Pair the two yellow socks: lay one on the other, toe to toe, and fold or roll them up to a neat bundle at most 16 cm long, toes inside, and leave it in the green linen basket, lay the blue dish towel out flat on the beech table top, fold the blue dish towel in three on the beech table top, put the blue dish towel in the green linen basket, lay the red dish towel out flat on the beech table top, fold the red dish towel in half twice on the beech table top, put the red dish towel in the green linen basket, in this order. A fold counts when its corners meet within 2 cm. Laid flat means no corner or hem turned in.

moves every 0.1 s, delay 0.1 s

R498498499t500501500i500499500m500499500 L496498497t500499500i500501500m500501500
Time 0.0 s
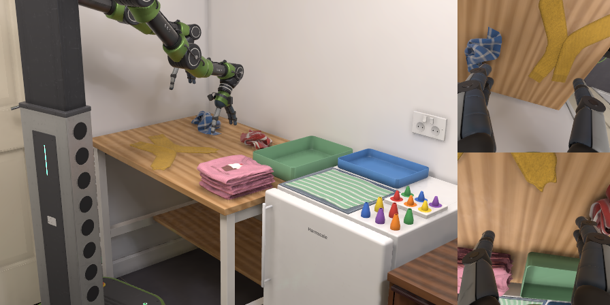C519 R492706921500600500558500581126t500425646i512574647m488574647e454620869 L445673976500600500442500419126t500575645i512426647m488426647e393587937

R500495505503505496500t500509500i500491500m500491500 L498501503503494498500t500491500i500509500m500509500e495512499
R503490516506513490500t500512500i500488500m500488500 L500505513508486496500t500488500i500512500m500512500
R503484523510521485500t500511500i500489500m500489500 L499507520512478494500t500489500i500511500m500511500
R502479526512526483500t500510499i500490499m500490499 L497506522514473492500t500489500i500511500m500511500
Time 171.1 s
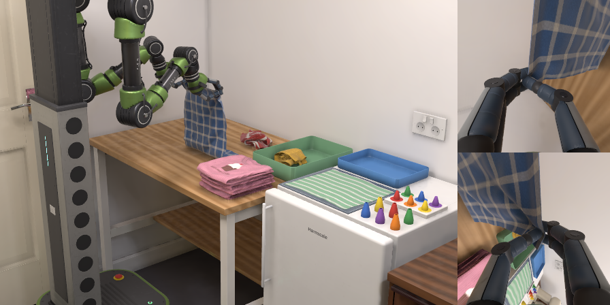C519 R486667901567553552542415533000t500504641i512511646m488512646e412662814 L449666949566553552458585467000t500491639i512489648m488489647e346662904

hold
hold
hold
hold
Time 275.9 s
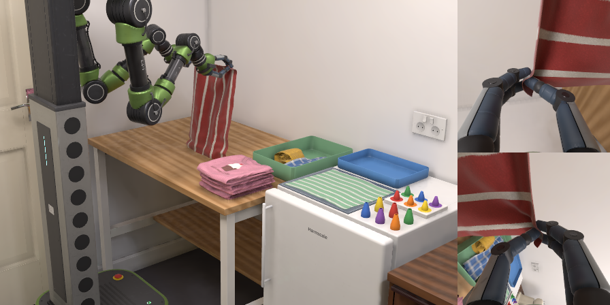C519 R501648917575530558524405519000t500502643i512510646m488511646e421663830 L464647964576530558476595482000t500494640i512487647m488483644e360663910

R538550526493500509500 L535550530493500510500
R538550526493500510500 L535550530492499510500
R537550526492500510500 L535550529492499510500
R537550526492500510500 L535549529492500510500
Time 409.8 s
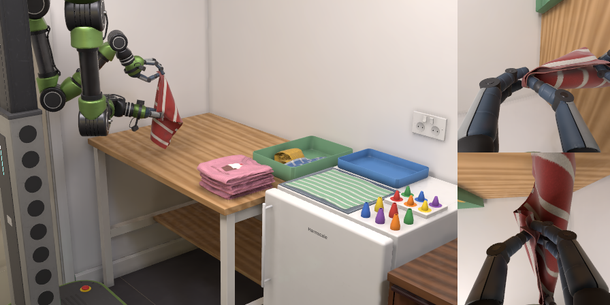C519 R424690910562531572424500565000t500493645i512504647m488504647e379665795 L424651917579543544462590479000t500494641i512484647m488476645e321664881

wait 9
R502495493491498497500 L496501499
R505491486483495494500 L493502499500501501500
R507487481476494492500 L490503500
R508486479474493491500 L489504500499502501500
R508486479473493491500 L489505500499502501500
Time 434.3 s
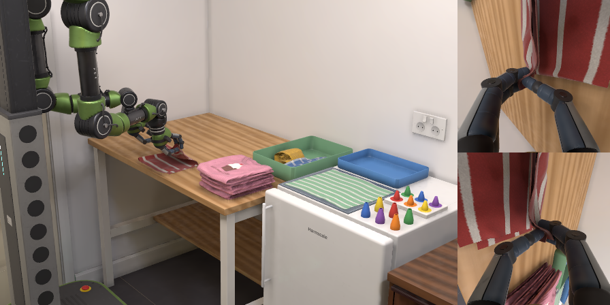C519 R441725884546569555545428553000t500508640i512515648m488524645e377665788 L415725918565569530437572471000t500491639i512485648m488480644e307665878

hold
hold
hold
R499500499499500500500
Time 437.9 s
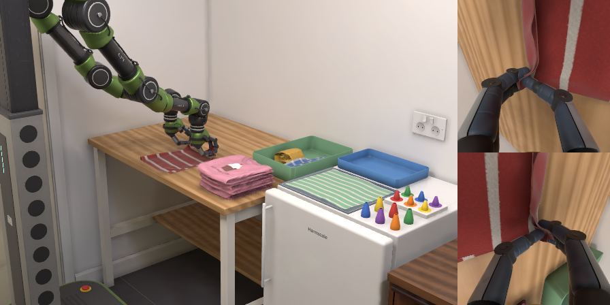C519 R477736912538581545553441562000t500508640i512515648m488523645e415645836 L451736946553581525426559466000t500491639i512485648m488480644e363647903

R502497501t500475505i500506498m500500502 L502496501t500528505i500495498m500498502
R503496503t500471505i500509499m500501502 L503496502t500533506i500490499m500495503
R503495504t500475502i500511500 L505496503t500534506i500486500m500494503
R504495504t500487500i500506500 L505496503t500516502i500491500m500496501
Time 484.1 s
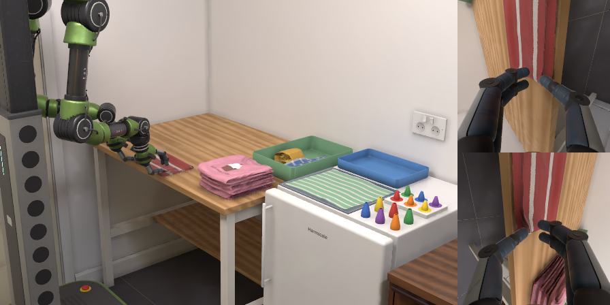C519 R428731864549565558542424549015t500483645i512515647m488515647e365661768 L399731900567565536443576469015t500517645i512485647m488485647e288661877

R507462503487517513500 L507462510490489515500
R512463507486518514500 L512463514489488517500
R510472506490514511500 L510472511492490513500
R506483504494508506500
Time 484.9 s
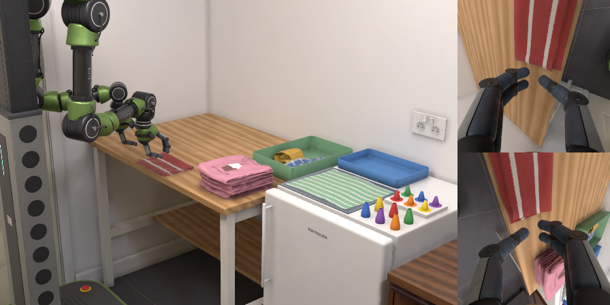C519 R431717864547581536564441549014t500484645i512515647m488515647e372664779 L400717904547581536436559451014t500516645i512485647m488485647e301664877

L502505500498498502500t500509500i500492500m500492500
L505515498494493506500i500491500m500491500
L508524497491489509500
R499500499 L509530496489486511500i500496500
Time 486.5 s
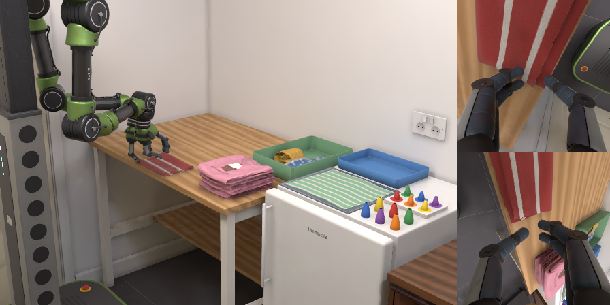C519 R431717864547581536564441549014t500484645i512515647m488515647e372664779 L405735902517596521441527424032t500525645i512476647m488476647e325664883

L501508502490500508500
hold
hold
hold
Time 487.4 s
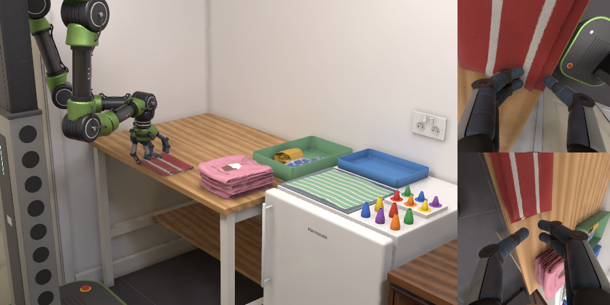C519 R431717864547581536564441549014t500484645i512515647m488515647e372664779 L406738903508599510439513421028t500522645i512478646m488478647e331663885

L497503497503500498500t500469485i500526490m500526490
L497501497t500479490i500518493m500518493
L497500497502500498500t500492498i500509498m500509498
Lt500497501i500504500m500504500
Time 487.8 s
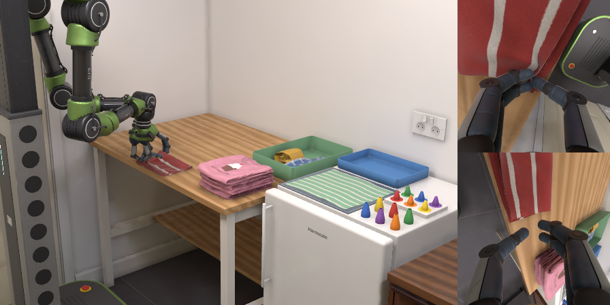C519 R431717864547581536564441549014t500484645i512515647m488515647e372664779 L405739902510599513440516422000t500506639i512491642m488492642e329663884

Lt500502502i500501501m500500501
Lt500503502i500500501m500500501
Lt500504503i500499502m500499502
Lt500505503i500498502m500497502
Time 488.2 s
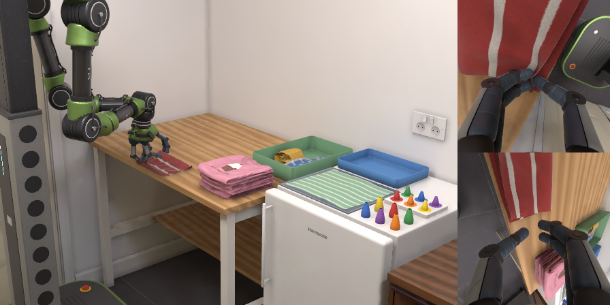C519 R431717864547581536564441549014t500484645i512515647m488515647e372664779 L405739902510599513440517422000t500508642i512491644m488492644e329663884

Li500497502
Lt500503502i500498501
Lt500503502
Lt500504502i500498501m500498501
hold
Lm500498501
L499499500
L499498500
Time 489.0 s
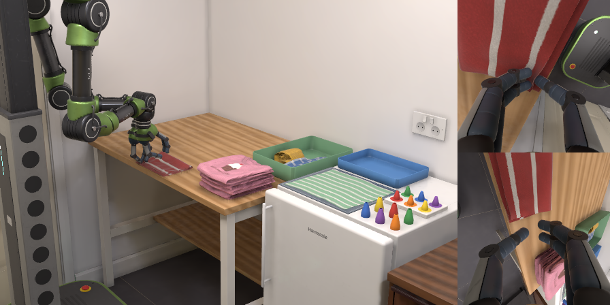C519 R431717864547581536564441549014t500484645i512515647m488515647e372664779 L405738902510599513440517422004t500510643i512489646m488489645e329663884

L499497499
L498496499
L497496496
L496497495
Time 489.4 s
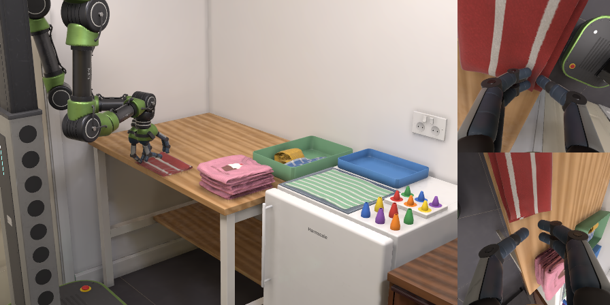C519 R431717864547581536564441549014t500484645i512515647m488515647e372664779 L405737902510599513440517422008t500513645i512488646m488488646e328663884

L496498495t500505501i500495501m500495501
Lt500507501i500493501m500492501
hold
Li500496500
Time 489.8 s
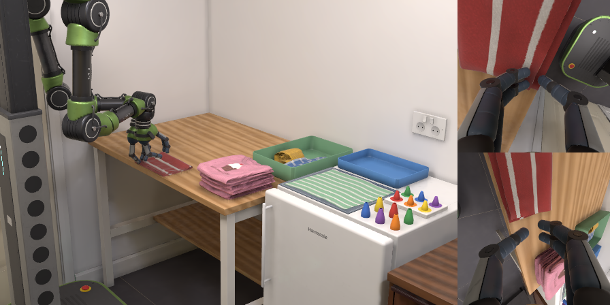C519 R431717864547581536564441549014t500484645i512515647m488515647e372664779 L404737901510599513440517422018t500518646i512483647m488483647e327664884

hold
L500500500
L500502501
L501504502
hold
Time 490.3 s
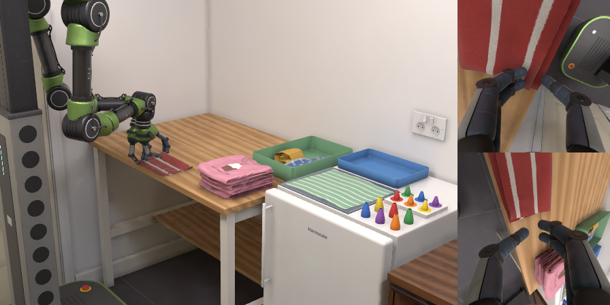C519 R431717864547581536564441549014t500484645i512515647m488515647e372664779 L404737901510599513440517422023t500520646i512481647m488480647e327663884

hold
hold
Li500503500m500503500
Li500508500m500508500
hold
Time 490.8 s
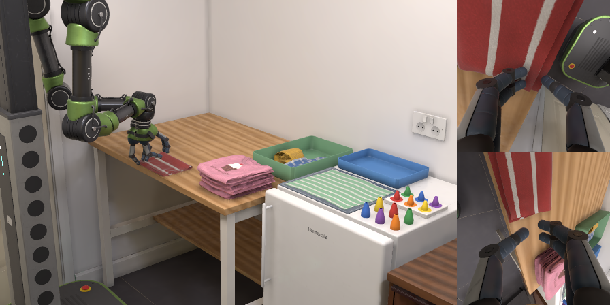C519 R431717864547581536564441549014t500484645i512515647m488515647e372664779 L404738901510599513440517422021t500521646i512483647m488483647e328663884

hold
hold
hold
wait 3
R499503502t500492500i500508500m500508500 L499492499505503496500t500504499i500487499m500487499
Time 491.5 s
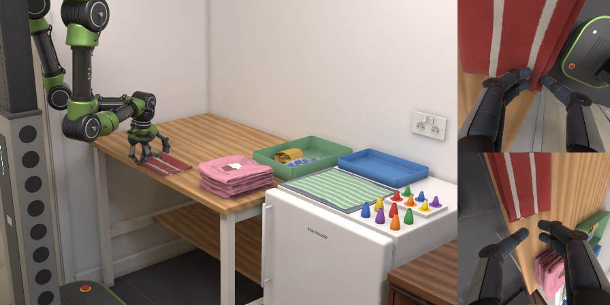C519 R431717864547581536564441549014t500484645i512515647m488515647e372664779 L404738901510599513440517422016t500521646i512488647m488488647e328663884

R499506504t500483500i500517500m500517500 L498484499510506492500t500514500i500475499m500476499
R498507505500498500500t500480500i500520500m500520500 L497478500513510488500t500519499i500475499m500475499
R498506505501497499500 L497478501513512487500t500513500i500484500m500484500
R498505504501495499500 L496480502512514487500t500506500i500494500m500494500
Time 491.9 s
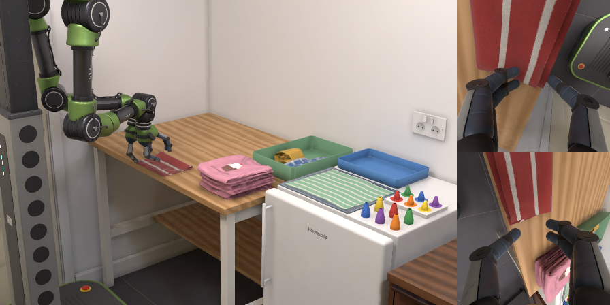C519 R430719866547581537564441549050t500465646i512533647m488533647e372664779 L404733901522595523436532430055t500537645i512465646m488465646e319664881

R499505503501494499500 L496482503511515487500
R499505503501493499500 L496482504510516487500
R499505503501493499500 L496483504510516487500t500499500
R499504503501493498500 L496483504510516487500
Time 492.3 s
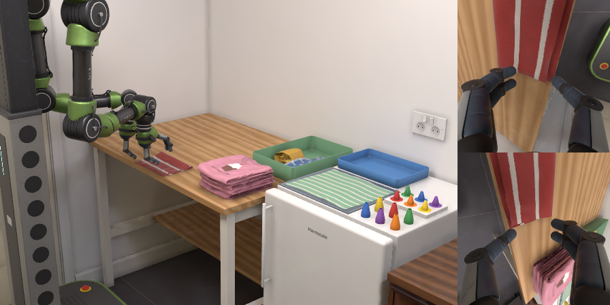C519 R430721867545580541559440553056t500463645i512536647m488536647e372664779 L404727903540587528431549447057t500538646i512464646m488464646e309665879

R499504502501494498500 L496484504510515487500
R499503501500495499500 L497488503508511491500
hold
R499500500500499500500 L499497500502503498500
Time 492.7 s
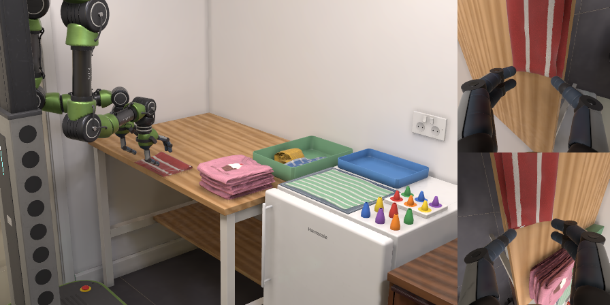C519 R430722868543579544555439556056t500463645i512536647m488536647e372664779 L403722904553580529431560461056t500537646i512464646m488464646e301664877

hold
hold
hold
R498515497500497500500 L495515497500502500500
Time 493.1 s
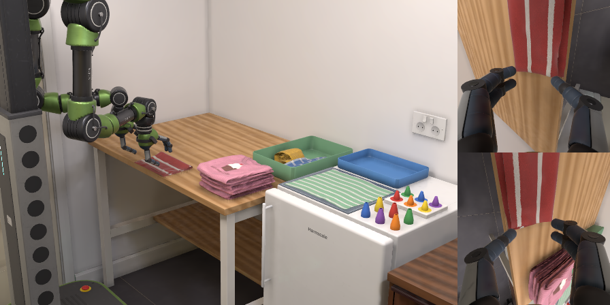C519 R430722868543579544555438556056t500463645i512536647m488536647e372664779 L403722904554579529431561462056t500537646i512464646m488464646e301664877

R496530494499494501500 L492530495500505501500
R494542492498492502500 L489542494499507502500
R494544492498492502500 L489543494499508502500
R495537494 L491537495
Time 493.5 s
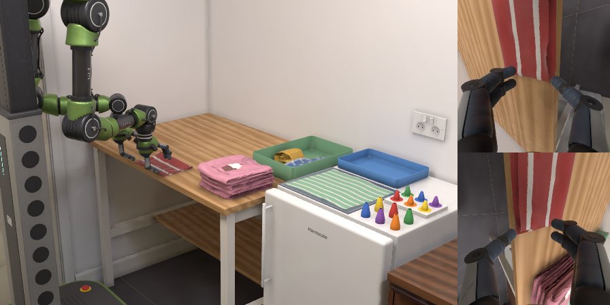C519 R429733866539580545552440561056t500463645i512536647m488536647e372664779 L401733903554580525427560466056t500537646i512464646m488464646e300664877

R497528496 L494528497
R498521498 L497521498
R498517498 L498517499500501500500
R499512499 L499511499
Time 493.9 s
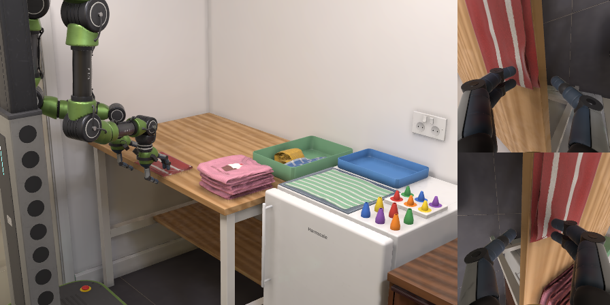C519 R428742865537581546551441563056t500463645i512536647m488536647e372664780 L399742902554581524426559468056t500537646i512464646m488464646e301664877

hold
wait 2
L499500500
hold
L499501500
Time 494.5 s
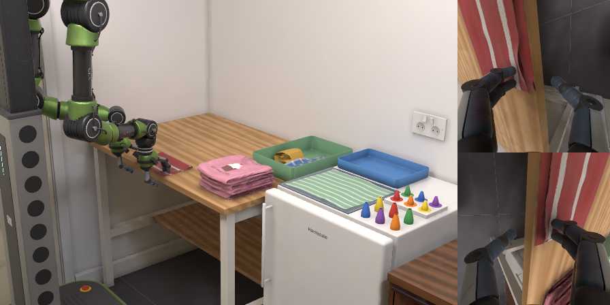C519 R428743865537581546551441563056t500463645i512536647m488536647e372664780 L399743902554581523426559468056t500537646i512464646m488464646e301664877

R499501500 L499502499
L500502499
hold
hold
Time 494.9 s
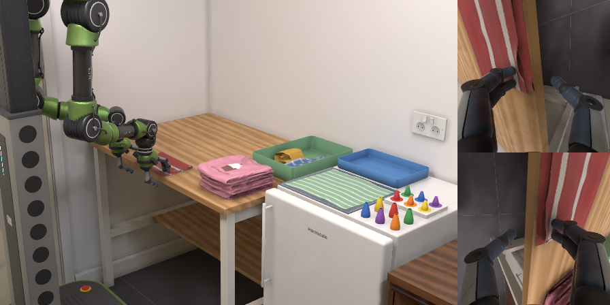C519 R428744865537581546551441562056t500463645i512536647m488537646e372664780 L399744902555580523426559468056t500537646i512463646m488464646e301664877

Rm500500499 L499501500
hold
Li500501501
Rm500499500 Lm500501500
hold
R500501500 L500501500
hold
Rm500498501 Li500502500
hold
hold
Ri500499500 Lm500502500
R500501500m500498500
hold
Li500502500
hold
Rm500498500
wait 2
R499501499500499500500t500505500i500495500m500494500 L499501499t500495500i500506500m500505500
R498501499m500495500 L499501498501500500500i500505500
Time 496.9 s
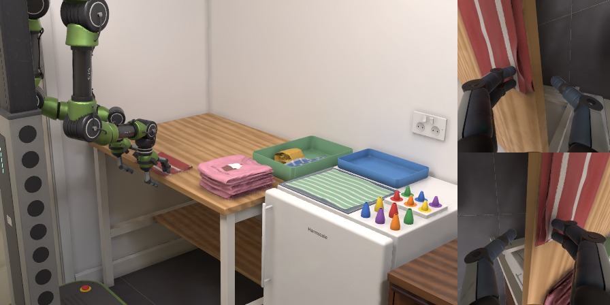C519 R428744865537580546551440562056t500463645i512536647m488536647e372664780 L399744902555580523426560468056t500537646i512464647m488464646e301664877

R498501499501499499500t500505500i500495500 L498500498501500499500t500495500i500505500
R497501498502499498500t500505500i500495500m500495500 L498500497501500498500t500495500i500505500m500505500
R496500498503500498500t500505500i500495500m500495500 L497500497501500497500t500495500i500505500m500505500
R496500498503500498500t500505500i500495500m500495500 L497500497501500497500t500495500i500505500m500505500
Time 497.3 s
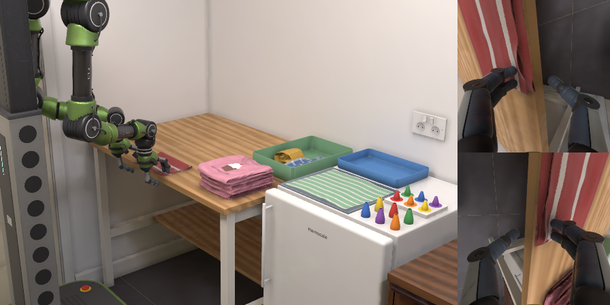C519 R428744865538579548549439562048t500469646i512534647m488535647e372664779 L399744901556579524427561469048t500531646i512466647m488466647e299664877

R496500498503500497500t500505500i500495500m500494500 L497500497502500496500t500495500i500505500m500505500
R496500498503500497500t500505500i500494500 L497500497502500496500t500495500i500506500m500505500
R496500498503500497500t500505500m500494500 L497500497502500496500t500495500m500505500
R496499498503500498500t500505500i500494500m500494500 L497499497502500496500t500495500i500506500m500506500
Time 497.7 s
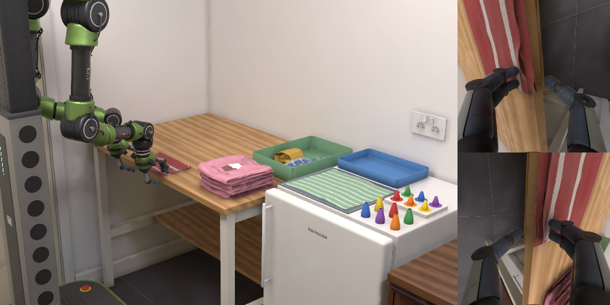C519 R427743865541576551547435559039t500475646i512530647m488531647e370663776 L399744901560576526430565470039t500525646i512469647m488470647e297663877

R496499498503500498500t500505500i500494500m500494500 L497499497502500496500t500495500i500506500m500506500
R497499498503500498500t500505500i500494499m500494499 L497499497502500496500t500495500i500506500m500506500
R497499498504500497500t500505500i500493499m500493499 L497499497501500496500t500495500i500506499m500506499
R497499498504500497500t500505500i500493499 L497499497501500496500t500495500i500507499m500507499
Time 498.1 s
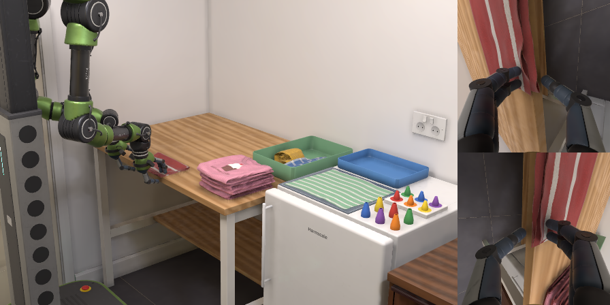C519 R426743865543573553545432557029t500481645i512526647m488527647e369663774 L398743900563573527433569472029t500519646i512473647m488474647e294663876

R496499498503500497500t500505500m500494500 L497499497501500496500t500495500i500507499
R496499498503500497500t500505500i500494500m500495500 L497498496502500496500t500495500m500506500
R496498498503500497500t500505500m500495500 L497498496502500496500t500495500i500505500m500505500
R497498498503500497500t500505500i500495500m500494500 L497499497502500496500t500495500i500505500m500506500
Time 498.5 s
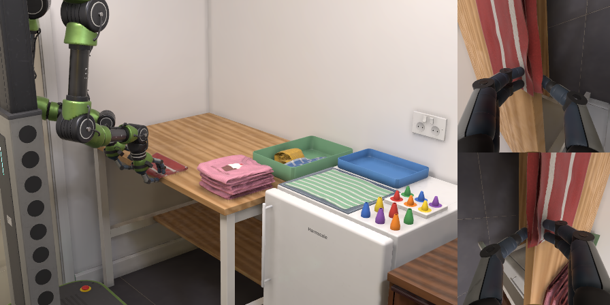C519 R425742864545569556543428554018t500486646i512521647m488522647e368662771 L397743899566569529436572473018t500513646i512478647m488479647e291662877

R496499498504500498500t500505500i500494500m500494500 L497500497502500496500t500495500i500505500m500506500
R496501497504500498500t500505500i500494500m500494500 L496501497502500496500t500495500i500506500m500506500
R496502497503500498500t500505500i500493499m500493499 L496502497t500495500i500506500m500507499
R497503498t500505500i500492499m500493499 Lt500495500i500507499m500508499
